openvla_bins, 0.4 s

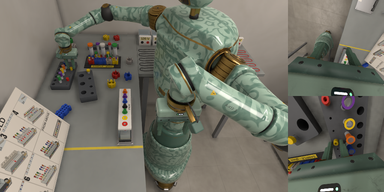R -458 -184 1197, -4 70 71, -100 2 -7, 23. L 85 103 573, -4 69 72, -100 2 -8, 68. Base. Camera 805, 5 -70 -72

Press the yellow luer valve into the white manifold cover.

128 130 131 128 128 128 51 128 128 128 128 128 128 159 128 128 128
